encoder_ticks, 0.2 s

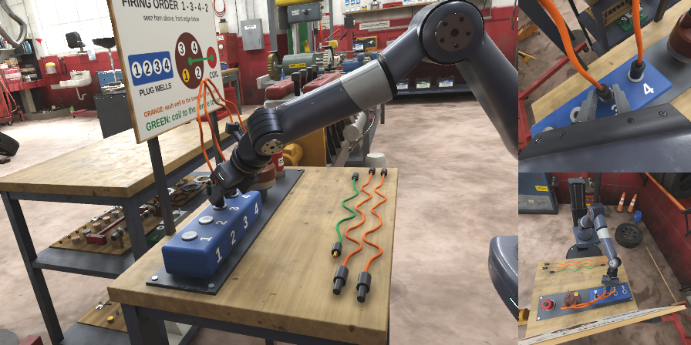R joints -5 47 63 -41 39 61, 745 -32 901, 60 -36 -71, -51 -86 0, 31. Torso joints 377. Camera 488 740 1221, 20 -93 -32, -98 -17 -10
1992,2581,2765,1586,2489,2740,31,377

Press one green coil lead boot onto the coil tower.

1985,2547,2793,1587,2498,2742,31,377
